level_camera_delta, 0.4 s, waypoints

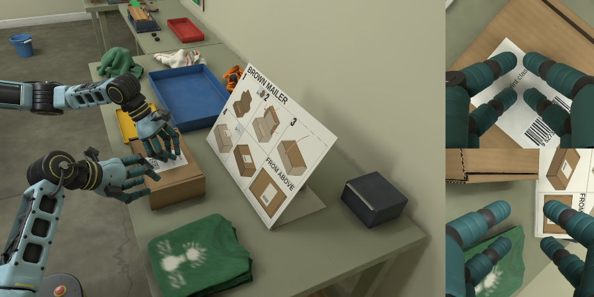R -170 571 557, 62 60 50, 56 -79 25, 26, tips 18 -15 131, 19 27 131, -19 27 131, -19 -16 131. L -135 626 717, 51 83 -22, -43 3 -90, 4, tips 19 10 131, 19 -10 131, -19 -10 131, -19 11 131. Base. Camera 1579, 2 64 77, 100 -2 0

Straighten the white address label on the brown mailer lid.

R512489475500500500499i500500500m500499501r500500500 L499509499500497500501t500500500i500500500m500500500r500499500 B500500500
